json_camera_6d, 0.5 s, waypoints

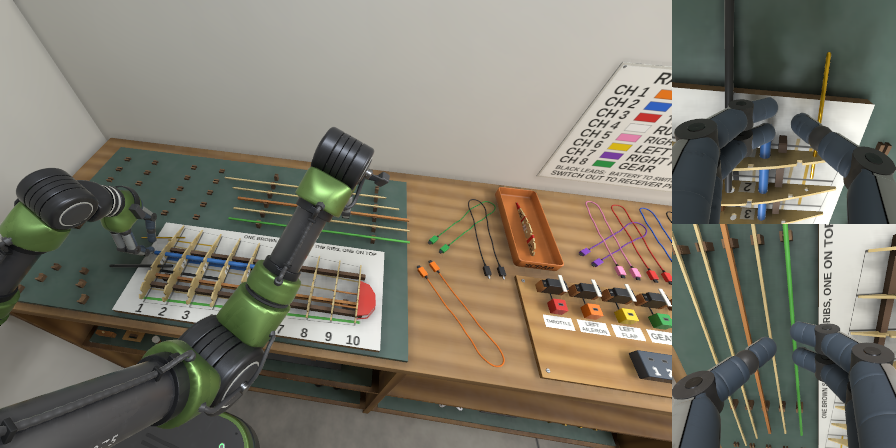R 15 -43 679, -2 51 86, -15 85 -51, 11, tips 0 -15 145, 12 13 146, -12 14 147. L -434 43 695, -3 61 79, 14 -78 61, 11, tips 0 14 145, 12 -13 147, -12 -14 147. Base. Camera 650, 4 -62 -79
{"right": {"position": [0.015, -0.043, 0.679], "rotation": [0.989, 0.137, -0.055, -0.146, 0.850, -0.506], "gripper": 0.011, "thumb": [0.000, -0.015, 0.145], "index": [0.012, 0.013, 0.146], "middle": [-0.012, 0.014, 0.147]}, "left": {"position": [-0.434, 0.043, 0.695], "rotation": [-0.990, -0.129, 0.056, 0.136, -0.779, 0.612], "gripper": 0.011, "thumb": [0.000, 0.014, 0.145], "index": [0.012, -0.013, 0.147], "middle": [-0.012, -0.014, 0.147]}, "base": [0.000, 0.000, 0.000]}

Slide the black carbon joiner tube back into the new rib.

{"right": {"position": [0.015, -0.043, 0.679], "rotation": [0.989, 0.136, -0.055, -0.145, 0.850, -0.506], "gripper": 0.011, "thumb": [0.000, -0.015, 0.145], "index": [0.012, 0.013, 0.146], "middle": [-0.012, 0.014, 0.147]}, "left": {"position": [-0.483, 0.044, 0.654], "rotation": [-0.984, -0.015, 0.180, 0.124, -0.782, 0.611], "gripper": 0.010, "thumb": [0.000, 0.014, 0.145], "index": [0.012, -0.013, 0.147], "middle": [-0.012, -0.013, 0.146]}, "base": [0.000, 0.000, 0.000]}
